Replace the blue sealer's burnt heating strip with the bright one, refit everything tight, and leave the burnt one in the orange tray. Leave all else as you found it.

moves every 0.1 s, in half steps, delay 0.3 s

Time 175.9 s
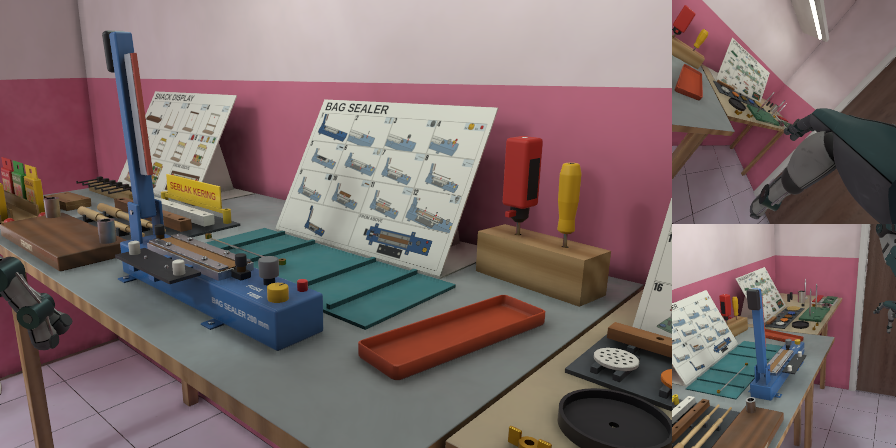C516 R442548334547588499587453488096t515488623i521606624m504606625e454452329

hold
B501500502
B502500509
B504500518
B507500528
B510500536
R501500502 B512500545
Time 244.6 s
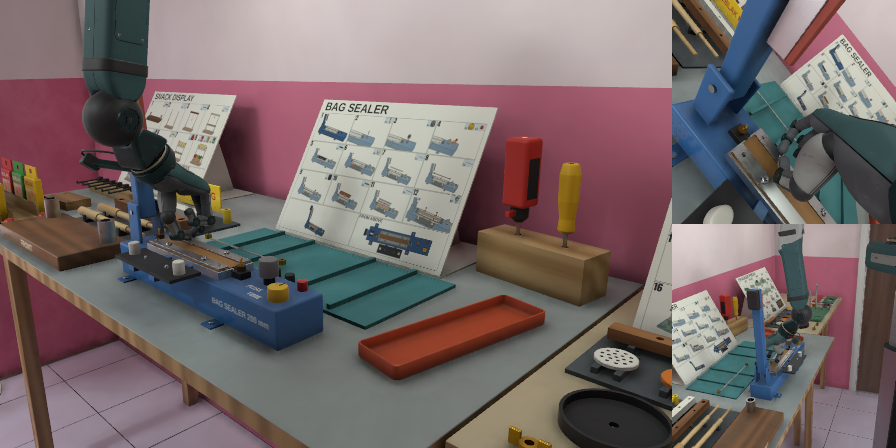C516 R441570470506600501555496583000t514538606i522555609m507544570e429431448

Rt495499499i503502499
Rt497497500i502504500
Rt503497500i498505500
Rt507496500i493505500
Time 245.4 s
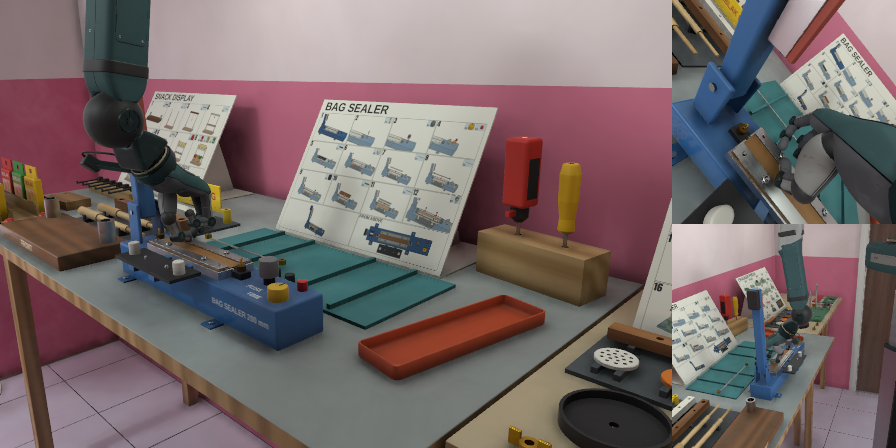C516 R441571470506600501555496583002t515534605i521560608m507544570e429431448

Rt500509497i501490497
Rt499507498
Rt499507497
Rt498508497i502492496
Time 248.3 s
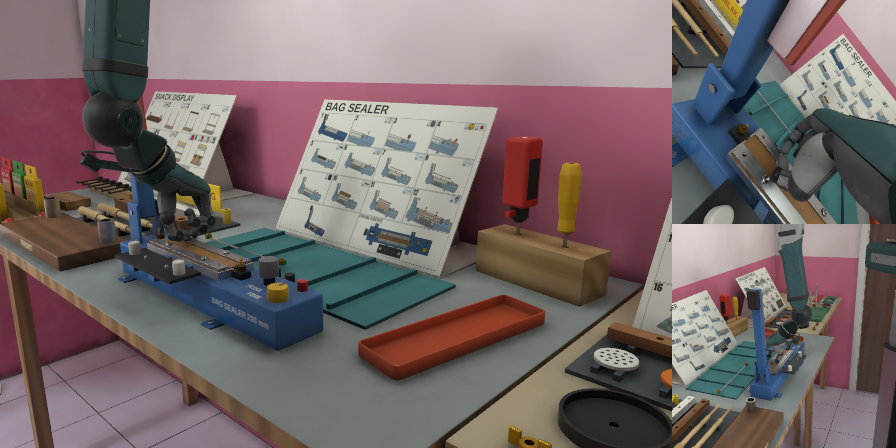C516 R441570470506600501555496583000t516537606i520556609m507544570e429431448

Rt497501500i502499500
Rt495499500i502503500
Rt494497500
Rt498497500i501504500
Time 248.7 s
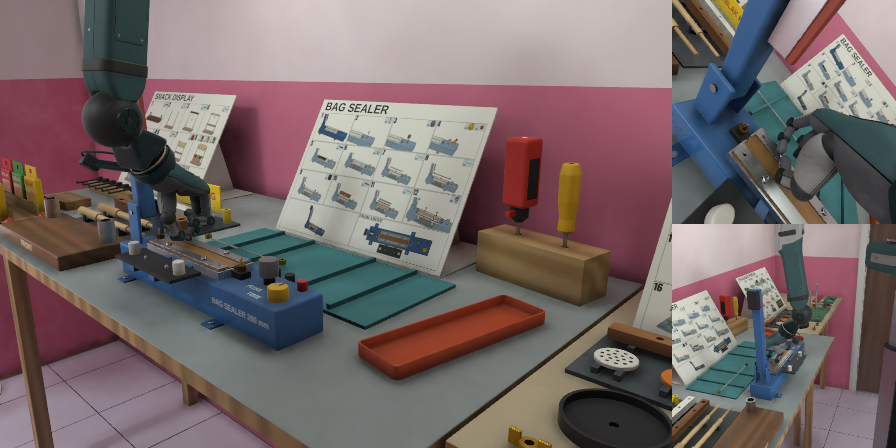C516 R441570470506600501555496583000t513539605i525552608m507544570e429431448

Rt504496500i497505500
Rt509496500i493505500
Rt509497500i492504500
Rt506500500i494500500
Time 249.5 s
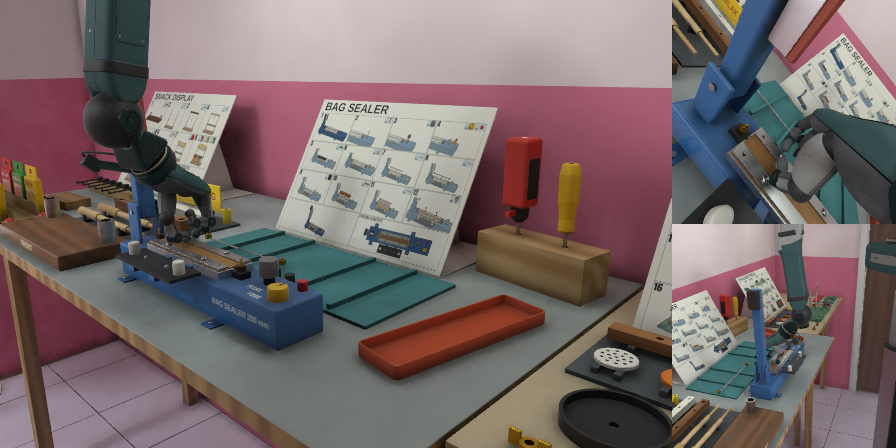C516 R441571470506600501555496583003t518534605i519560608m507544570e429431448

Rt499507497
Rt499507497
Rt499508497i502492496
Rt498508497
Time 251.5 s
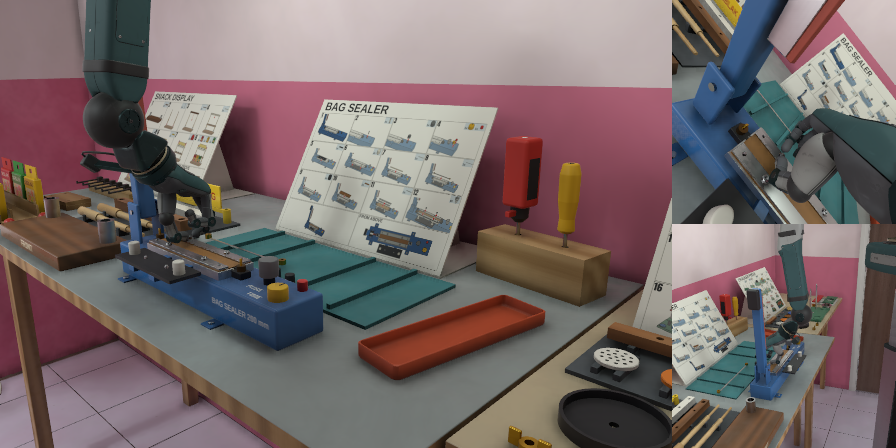C516 R441571470506600501555496583001t518535605i519558608m507544570e429431448

Ri502492496
Rt498507497
Rt498508497
Ri502492496
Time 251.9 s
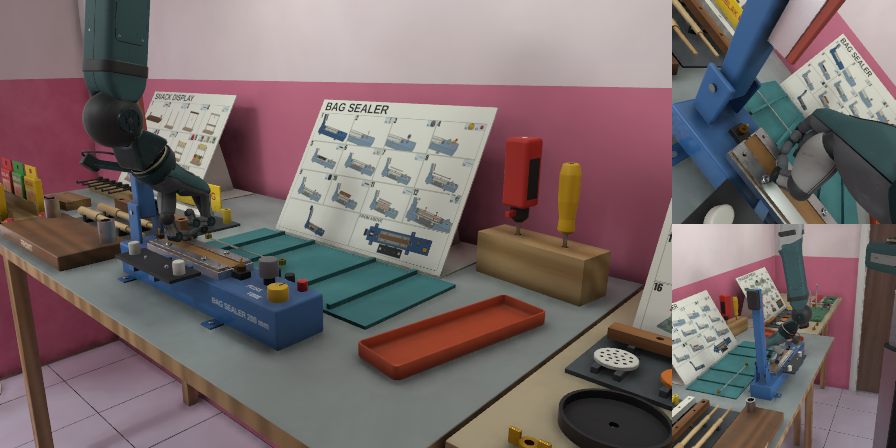C516 R441570470506600501555496583000t518537605i519556608m507544570e429431448

Rt499509497
Rt499509497i501492497
hold
Rt496501500i503499500
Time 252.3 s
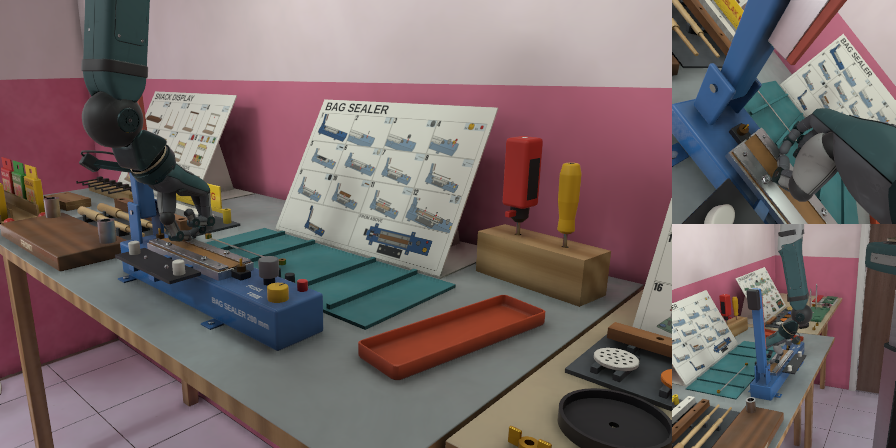C516 R441570470506600501555496583000t515538606i521555608m507544570e429431448

Rt494499500i504502500
Rt495498500i504503500
Rt500497500i501504500
Rt505496500i496505500
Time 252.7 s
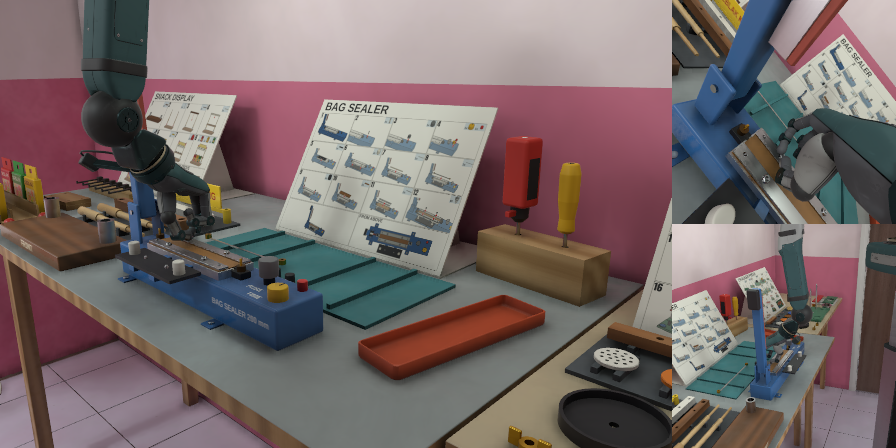C516 R441570470506600501555496583000t512539606i524553608m507544570e429431448

Rt509496499i492505500
Rt509497499i492503500
Rt506500499i495499499
Rt503505499i499493498
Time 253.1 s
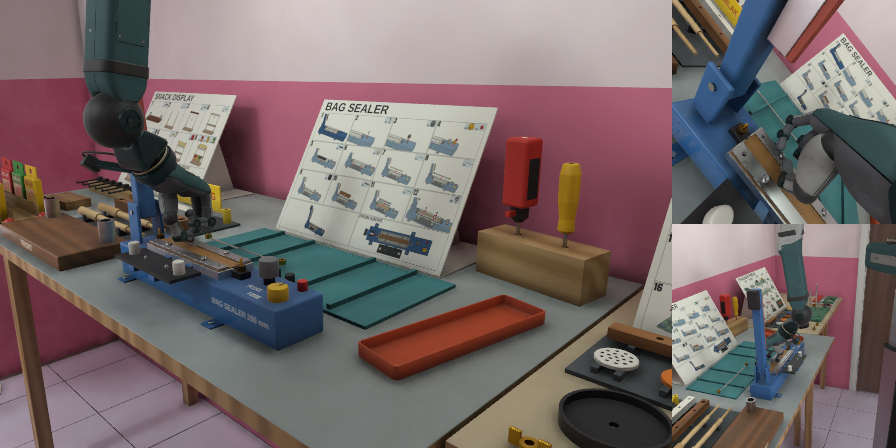C516 R441571470506600501555496583000t511536606i525558608m507544570e429431448

Rt501509498i501490497
Rt499508498i502490497
Rt499507498
Rt498507497
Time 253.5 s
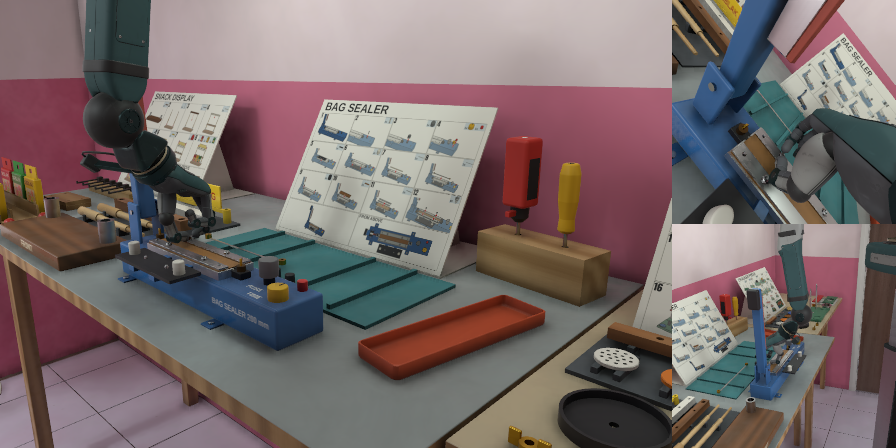C516 R441571470506600501555496583001t518535605i518558608m507544570e429431448

Rt498508497
hold
Ri502492496
Rt499509497
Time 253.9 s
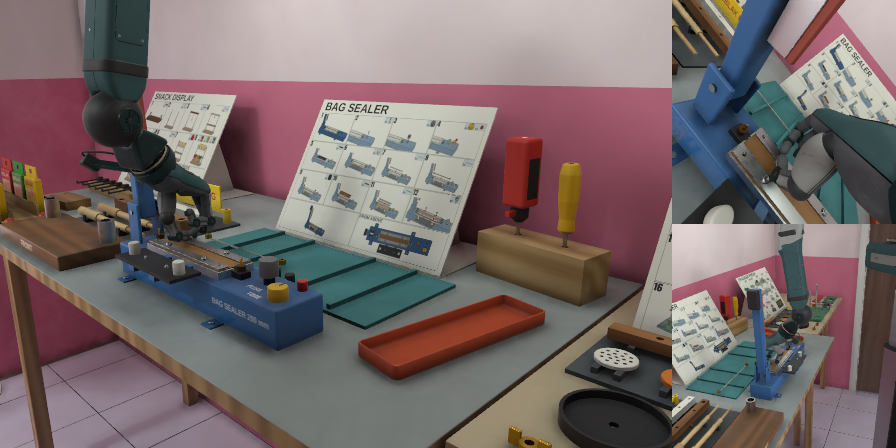C516 R441570470506600501555496583000t517537606i520555608m507544570e429431448

hold
Rt500509497i499492497
Rt497502500i501499500
Rt495499500i503501500
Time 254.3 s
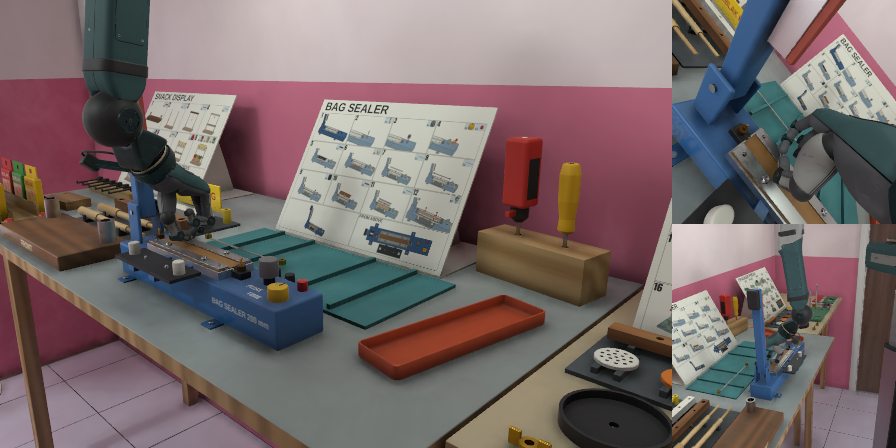C516 R441570470506600501555496583000t514538606i523554608m507544570e429431448

Rt495498499i504504500
Rt498497499i503504500
Rt503497499i498505500
Rt508497500i493504500
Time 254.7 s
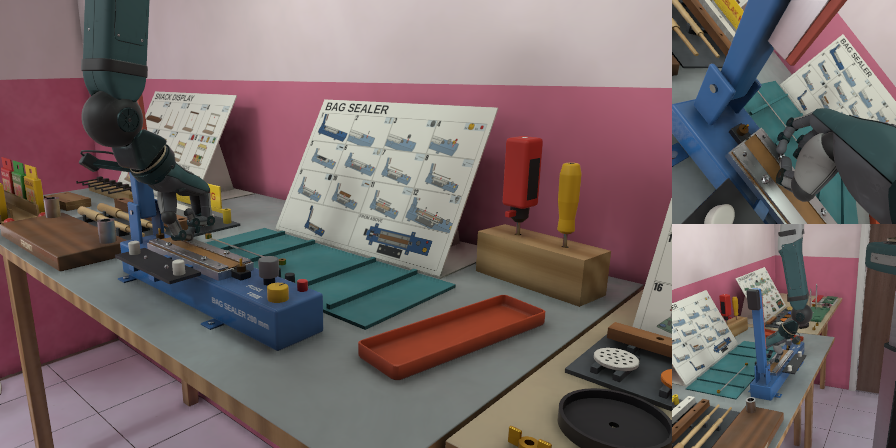C516 R441570470506600501555496583000t511539606i525553608m507544570e429431448

Rt510497500i491503500
Rt507499500i494500500
Rt504502499i498496499
Rt501507498i500491497
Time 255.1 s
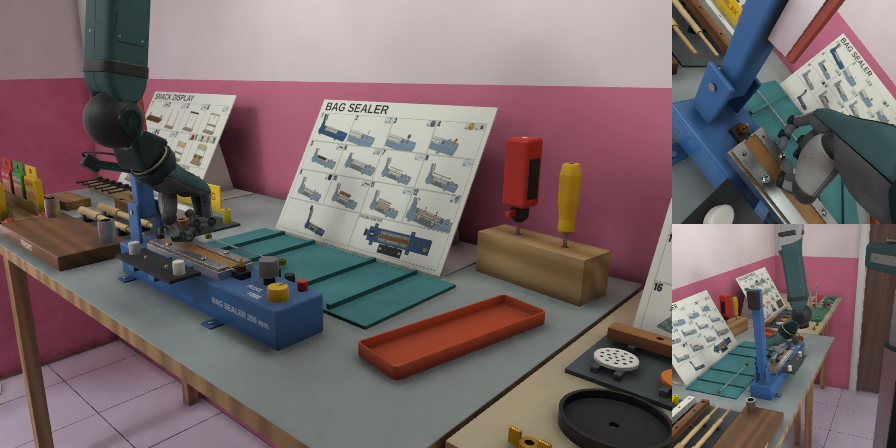C516 R441571470506600501555496583000t511536605i524559608m507544570e429431448

Rt500509498i501490497
Rt499507498
Rt499507498
Rt499507497i502493496
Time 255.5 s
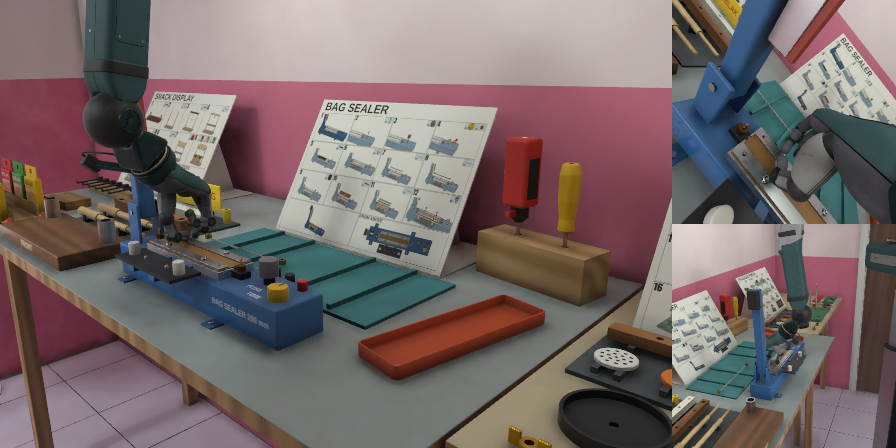C516 R441571470506600501555496583000t518536605i519556607m507544570e429431448

Rt498508497i502492496
hold
Rt498509496i502492496
Rt499509497
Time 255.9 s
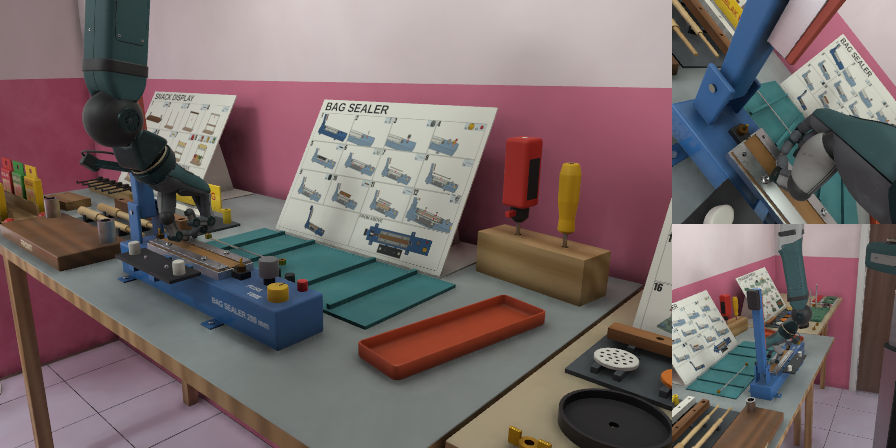C516 R441570470506600501555496583000t517537606i519555608m507544570e429431448

Ri501492497
Ri499492497
Rt501505498i500496498
Rt497501499i502500499
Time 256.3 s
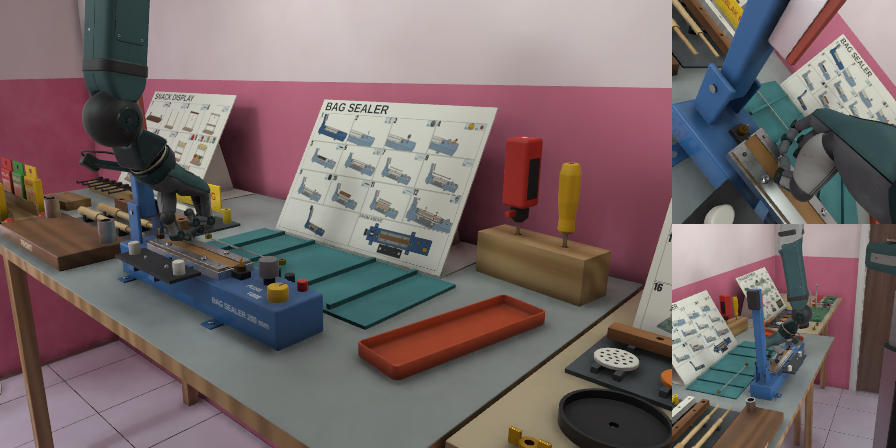C516 R441570470506600501555496583000t514538606i523554608m507544570e429431448

Rt495498499i504504500
hold
Rt501496500i500505501
Rt506496500i495505500
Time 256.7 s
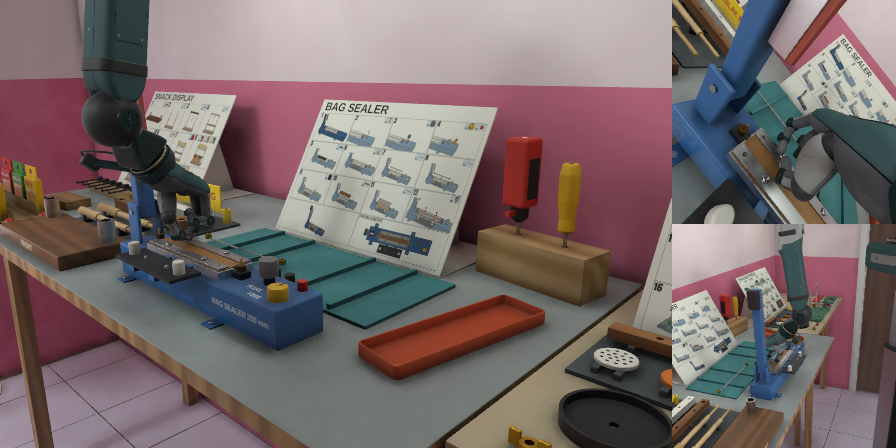C516 R441570470506600501555496583000t512539606i525552608m507544570e429431448

Rt509497500i492504500
Rt499500500i501500500
Rt501499501i500501500m500500502
Rt503498501i497502500m500500504
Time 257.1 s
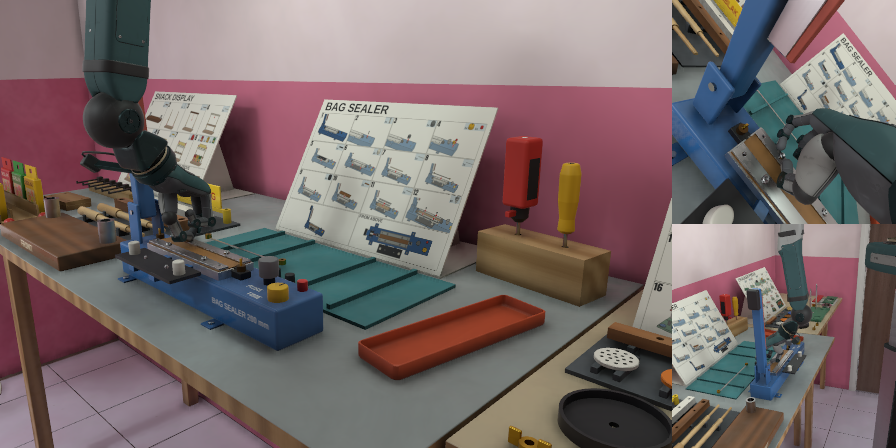C516 R441571470506600501555496583000t511535605i526558608m507544570e429431448

hold
hold
R500498500
Ri499500499
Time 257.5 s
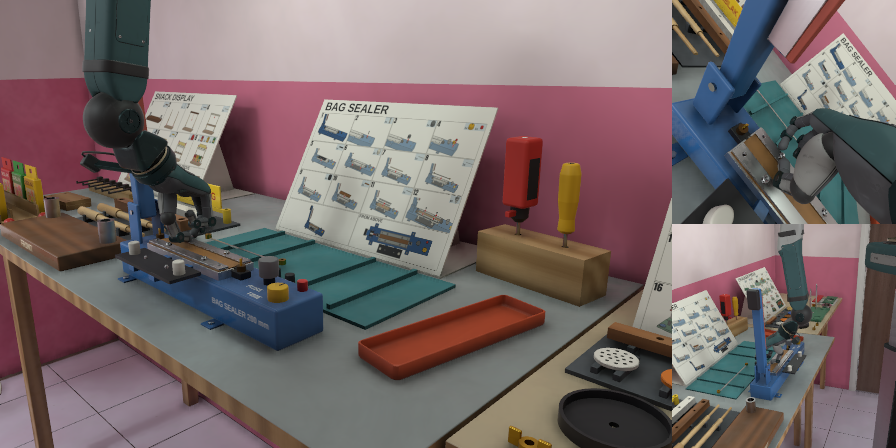C516 R441571470506600501555496583003t514534606i523560608m507543572e429431448

hold
hold
hold
Rt500505500i500496500
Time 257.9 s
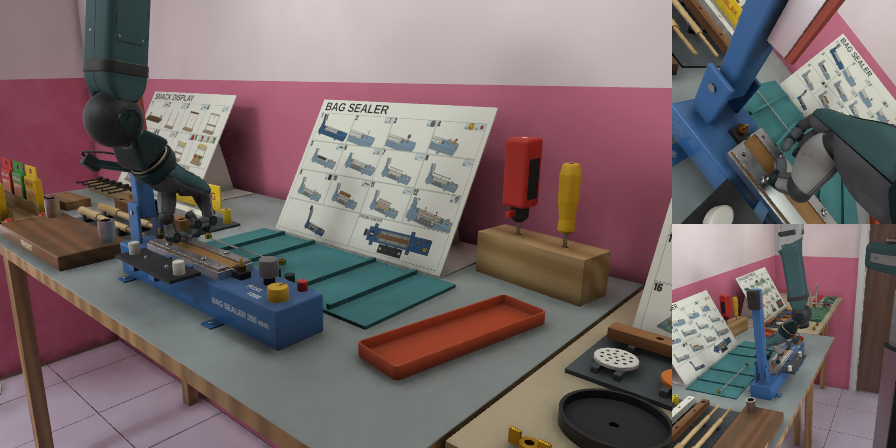C516 R441570470506600501555496583005t518533606i518562608m507544574e429431448

hold
Ri500496500
Rt500498500i501495500
Rt500497500
Ri500500501
R500500500t500501499i500499499
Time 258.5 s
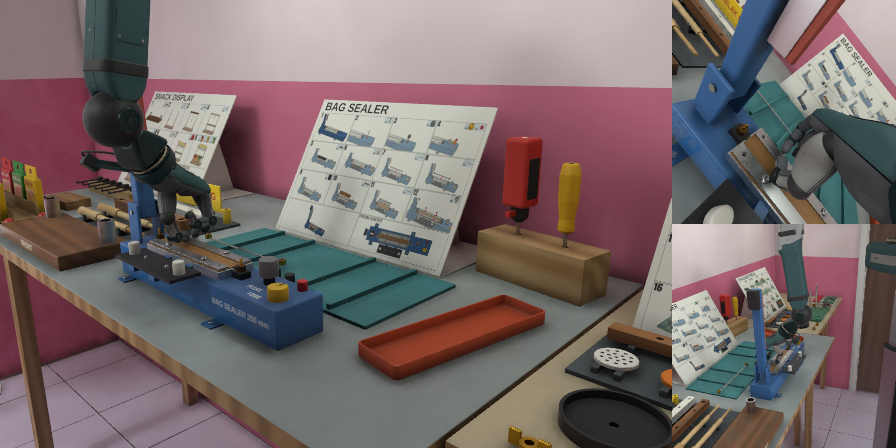C516 R441570470506600501555496583000t518536607i518558608m507544574e429431448

Rt500504498i500497498m500500497
Rt501505497i501495497
Rm500500497
Rt500505498i501495497m500500497
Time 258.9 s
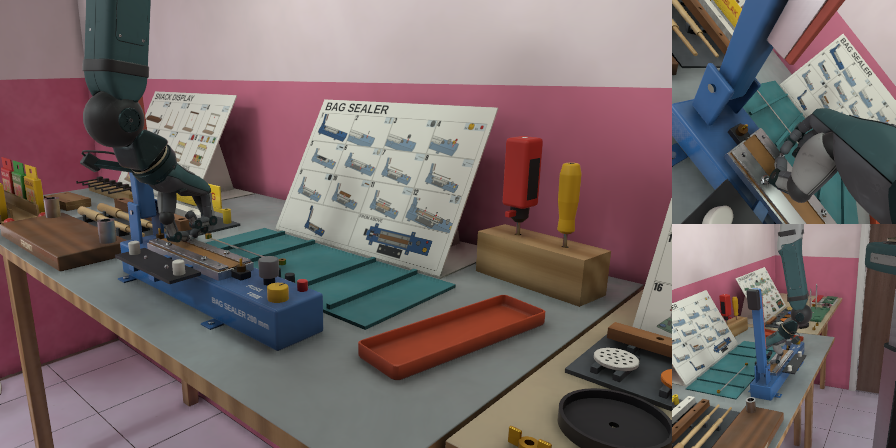C516 R441570470506600501555496583000t518534606i519556608m507544574e429431448

Rm500500497
Rm500500497
Rm500500497
Rm500500497
hold
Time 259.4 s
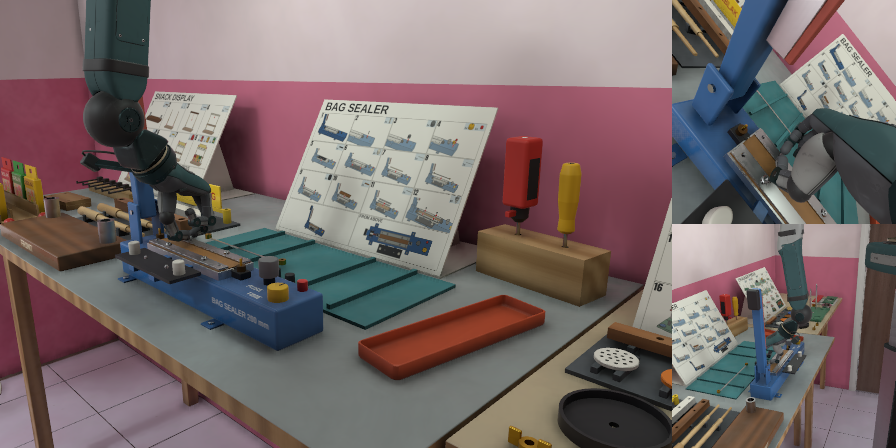C516 R441570470506600501555496583000t518536605i519555607m507544568e429431448

Rm500500497
hold
hold
Rm500501499
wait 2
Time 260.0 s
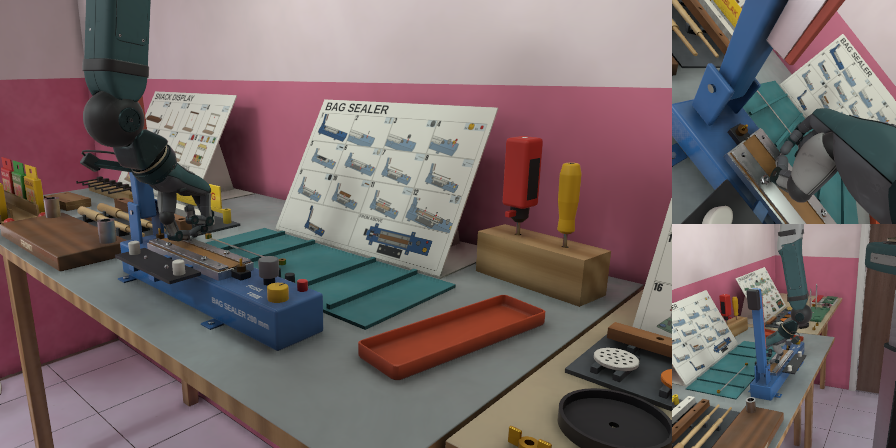C516 R441570470506600501555496583000t518536605i519555607m507544564e429431448

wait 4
Rt501503498i501497498m500500501
Rt500498500i500504500m500500502
Rt500497500i500505500m500500503
Rm500500503
Rt501498500
Ri499501500m500500502
Rt501500500i499499500
Rt500503499i500496499m500500502
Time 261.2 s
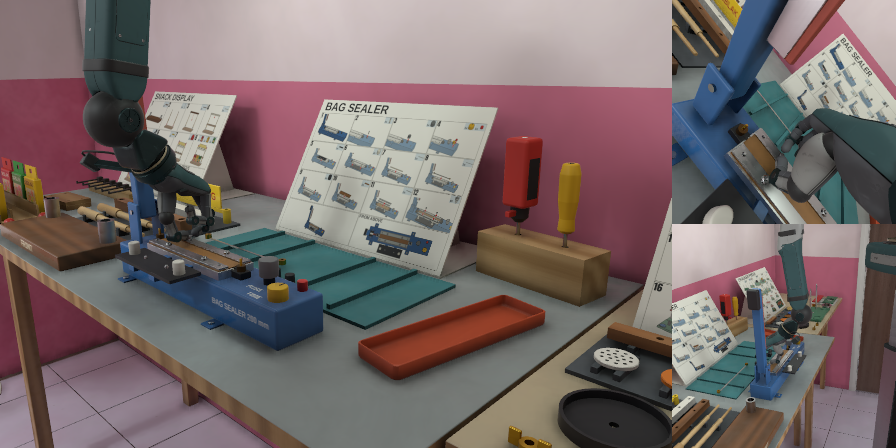C516 R441570470506600501555496583003t518534605i519560607m507545566e429431448

Rt500506498i501492498
Rt500509497i501490497
Rt499507498i502492497
Ri501493497m500500501
Rt498507497
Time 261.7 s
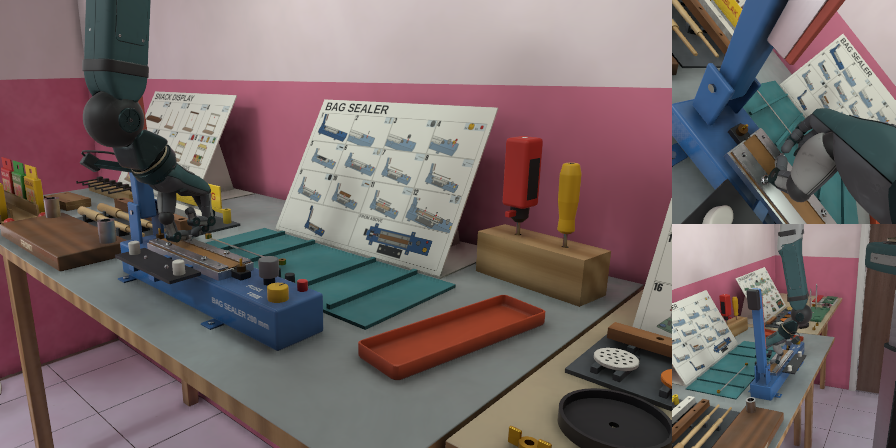C516 R441570470506600501555496583000t519536604i519557607m507545568e429431448

Rt498507497i501492497
Rt498508497i502492497
Ri503492497
Rt498509496
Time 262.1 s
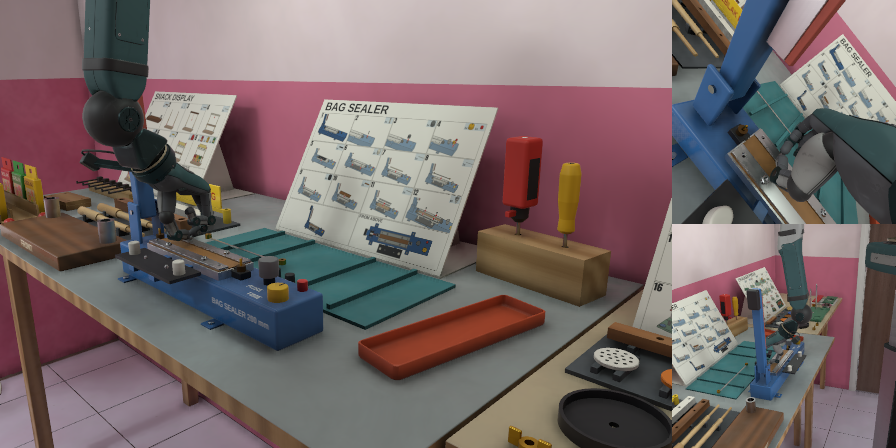C516 R441570470506600501555496583000t518536605i519556607m507544569e429430448

Rt499509497i501492496
R500504500i499492496
Rt497501500i502499500
Rt495499499i504501499
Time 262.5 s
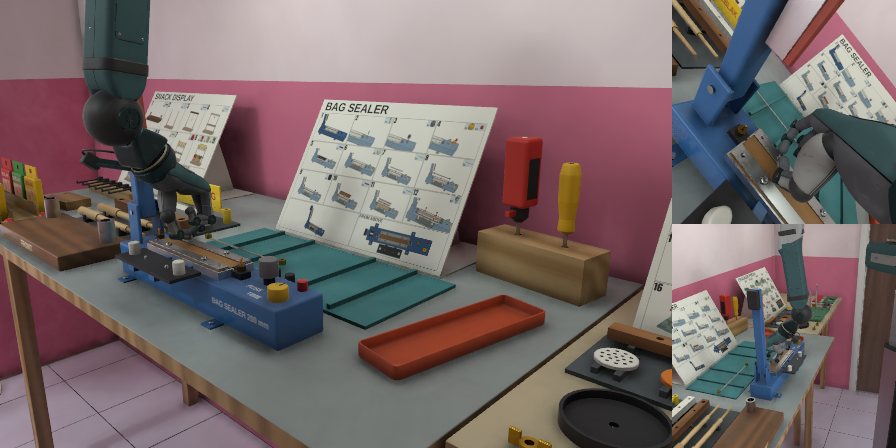C516 R441570470506600501555496583000t515537606i523554608m507545569e429430448

Rt495498499i504503499
Rt498498499i501504500
Rt504497500i497505500
Rt508497500i492504500
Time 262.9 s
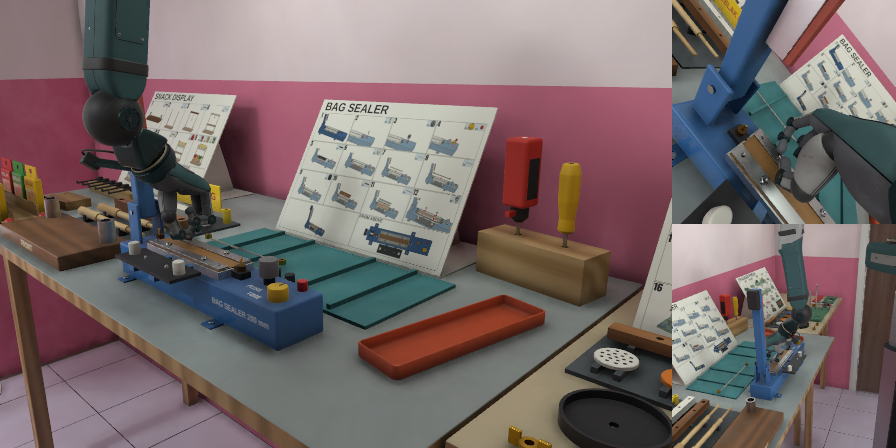C516 R441570470506600501555496583000t510537605i526554607m507545569e429431448

Rt509498500i492503500
Rt506500500i495499500
Rt503504499i499494499
Rt501508498i501490498
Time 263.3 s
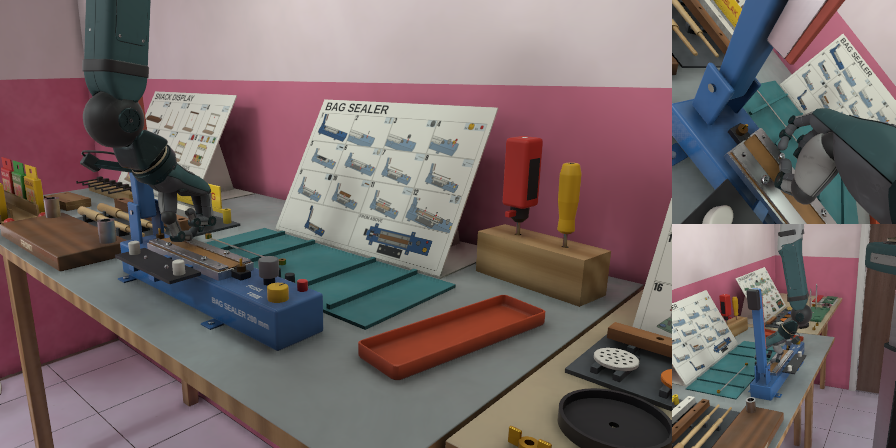C516 R441570470506600501555496583002t513535605i524559607m507545569e429431448

Rt499508498i501490497
hold
hold
Rt498508497i502493496
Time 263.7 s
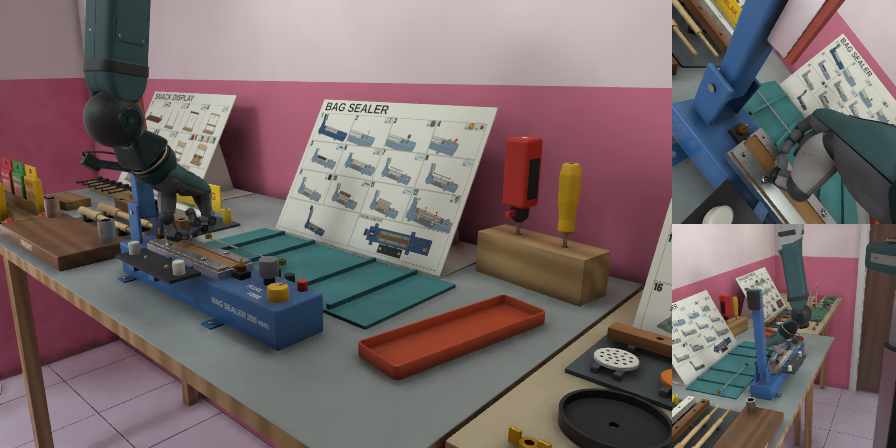C516 R441570470506600501555496583000t519536605i519556607m507545569e429431448

hold
Rt497508496
Rt498509496i502492496
hold
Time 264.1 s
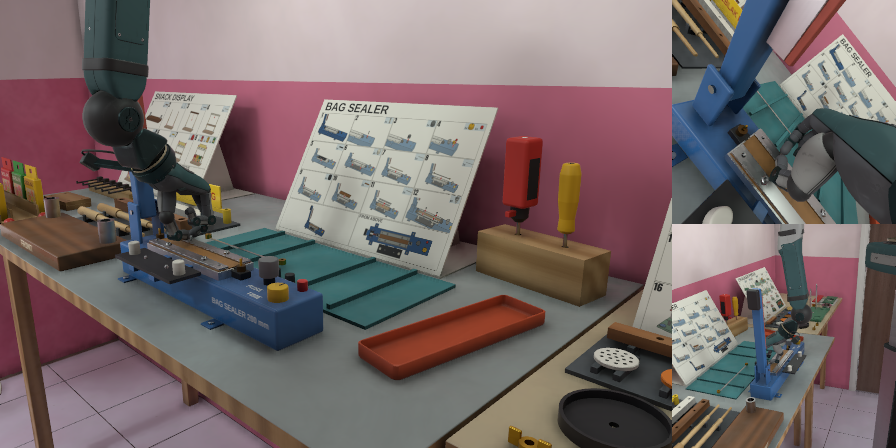C516 R441570470506600501555496583000t518536606i519556608m507545569e429430448

hold
Rt497502500i501498499
Rt496500500i503500500
Rt495498500i504502500
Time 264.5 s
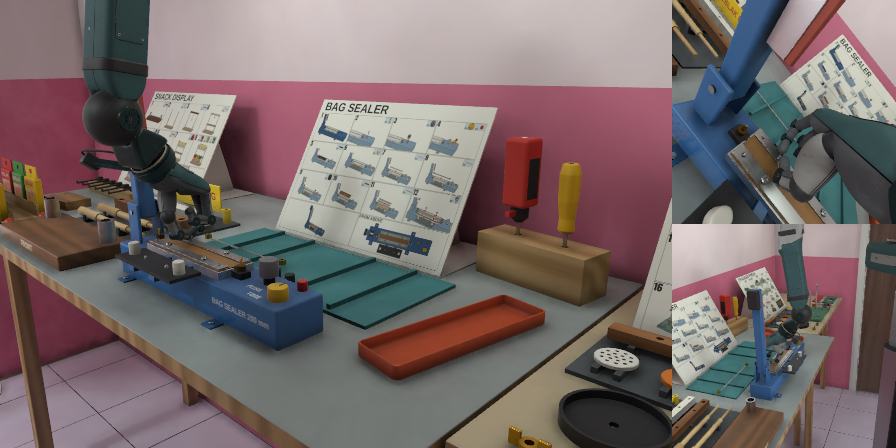C516 R441570470506600501555496583000t514537605i523555608m507545569e429430448

Rt498498500i503503500
Rt502497500i498504500
Rt507497500i494504500
Rt509497500i492503500
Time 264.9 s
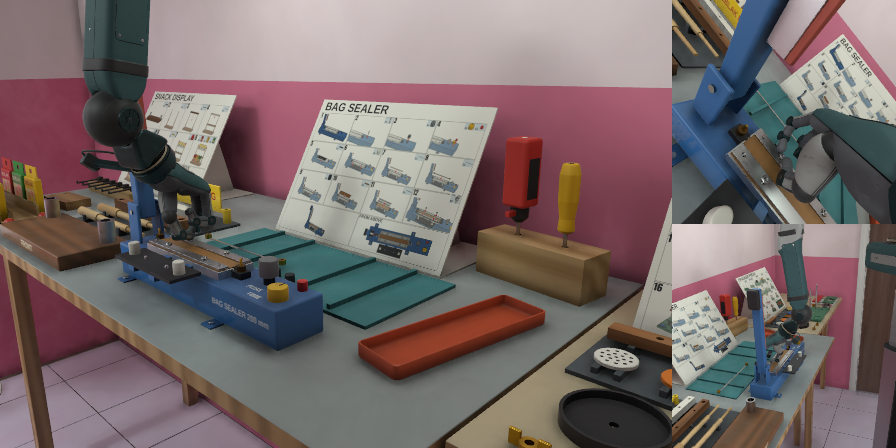C516 R441570470506600501555496583000t510538605i526554608m507545569e429431448

Rt507499499i494501499
Rt504502499i497497499
Rt501507498i500492498
Rt500509498i501490497
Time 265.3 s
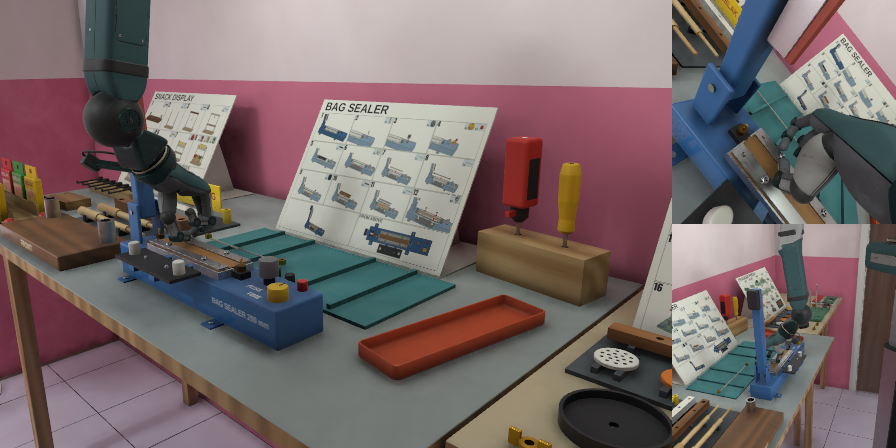C516 R441570470506600501555496583003t515534605i522559608m507545569e429431448

Rt499507498
hold
Rt499507497i502492496
Rt498507497
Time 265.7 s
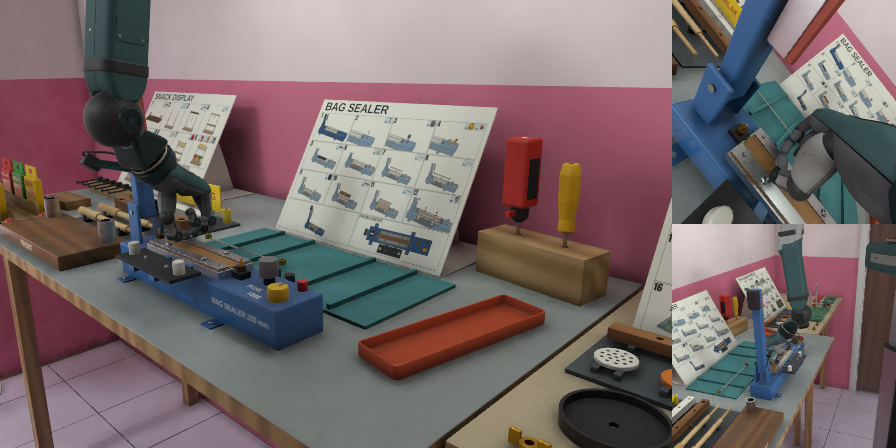C516 R441570470506600501555496583000t518536605i519556607m507545569e429431448

Rt498508497
Rt498508497i502492496
Rt498509497
Ri501491496
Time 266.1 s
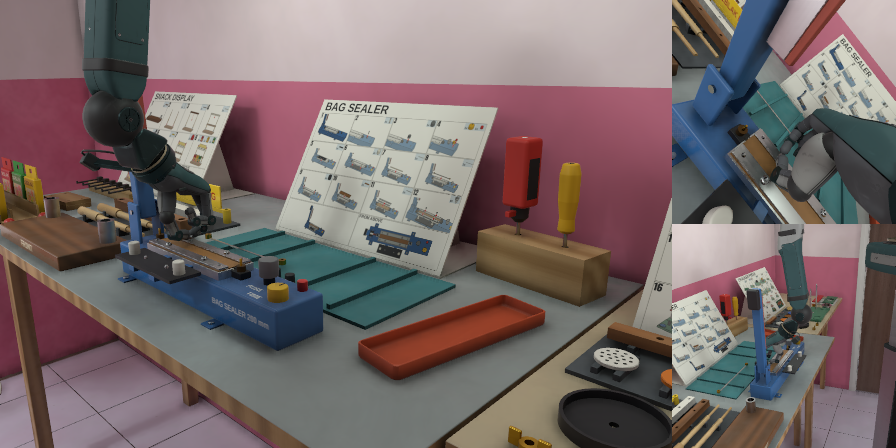C516 R441570470506600501555496583000t517537605i520556608m507545569e429430448

hold
Rt497501500i502499500
Rt496498499i503502499
Ri503503499
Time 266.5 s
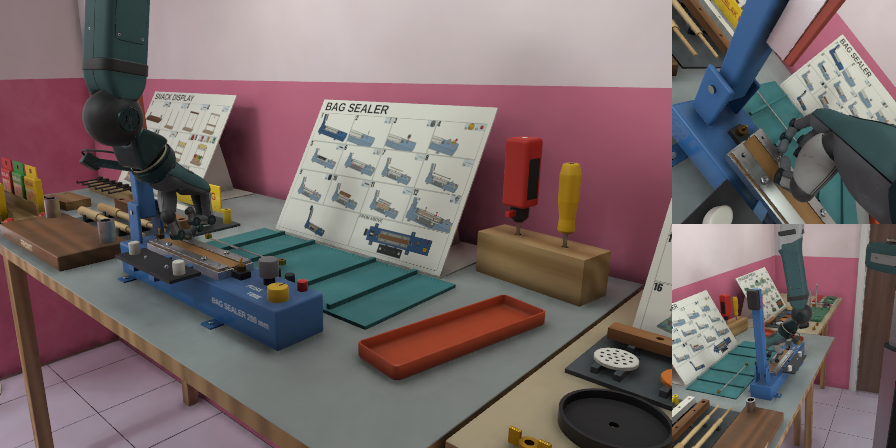C516 R441570470506600501555496583000t513538606i524554608m507545569e429430448

Rt500497500i501504500
Rt505497500i496505500
Rt508497500i492504500
Rt508498500i492503500
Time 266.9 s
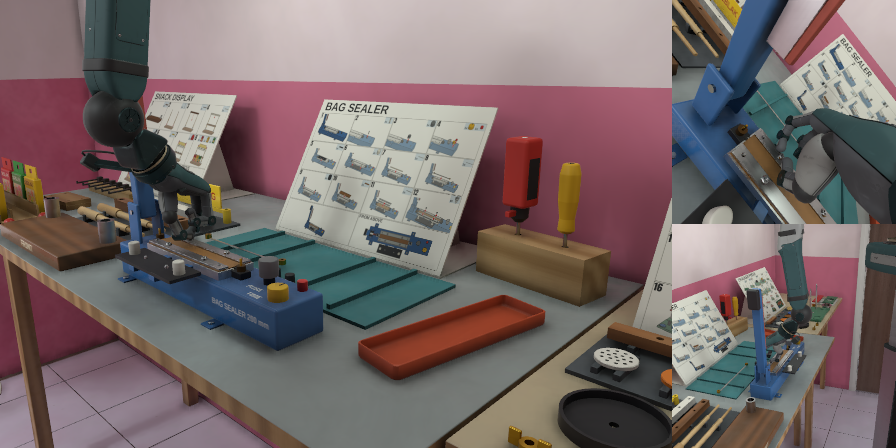C516 R441570470506600501555496583000t509537605i527555607m507545569e429431448

Rt505501500i495498500
Rt502504499i499493499
Rt501508498i501490498
Rt499508498i502491497
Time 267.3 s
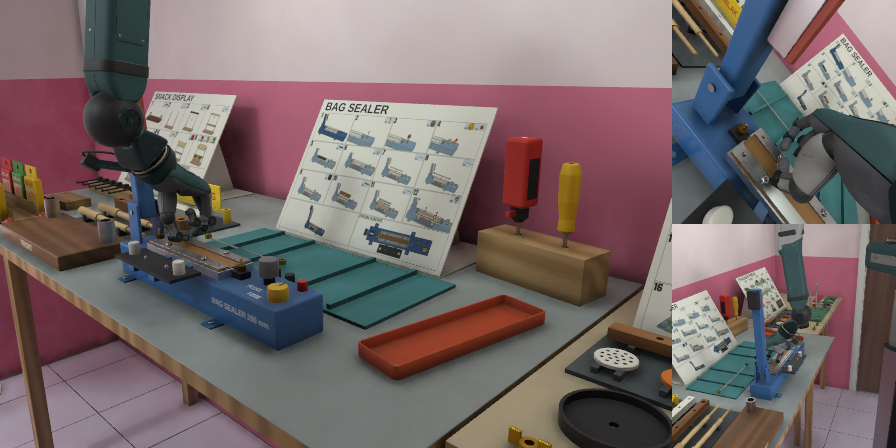C516 R441570470506600501555496583003t517534605i519560607m507545569e429431448

hold
hold
Rt499507497i501492496
Rt499508497i501492496
